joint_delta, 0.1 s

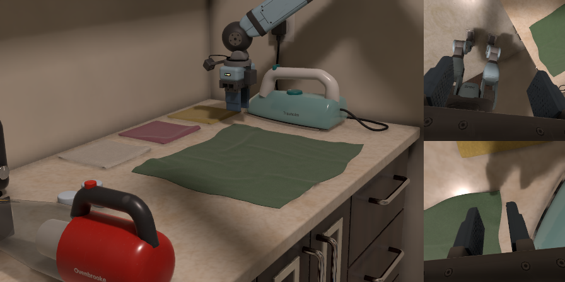R joints 70 75 -109 58 108 -55 22, 467 -824 56, 0 0 -100, -70 -72 0, 31. L joints 101 3 -82 77 -81 101 -105, 583 -84 489, 0 0 -100, 0 -100 0, 94. Torso joints 499. Camera 830 697 440, -18 -94 -29, -98 20 -2

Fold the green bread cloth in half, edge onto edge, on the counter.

R465475506461528518476500 L500501500501500500501500
